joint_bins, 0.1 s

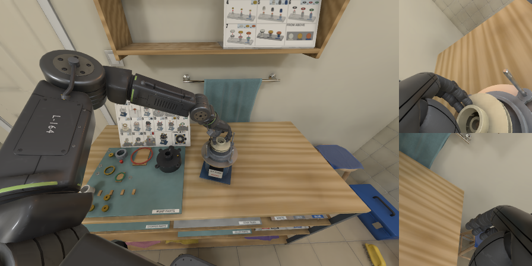R joints 25 109 -4 119 99 -68 29, 418 -385 383, 0 0 -100, 100 0 0, 81, tips 13 -10 103, 18 89 104, 3 90 105, -11 90 102, -24 88 86. L joints 117 32 -128 103 95 -30 20, 538 61 209, 0 2 -100, -66 75 1, 43, tips 13 -12 105, 20 -66 105, 5 -68 105, -9 -34 55, -18 -32 50. Torso joints 713. Base. Head 18 42. Camera 132 24 611, 71 23 -67, 31 -95 0

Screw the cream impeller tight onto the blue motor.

127 128 129 128 128 128 128 255 128 128 128 128 128 128 128 128 128 128 128 128 128 128 128 122 124 139 131 110 93 179 135 128 128 128 128 128 128 128 128 128 128 128 128 128 128 128 128 128 128 128 128 128
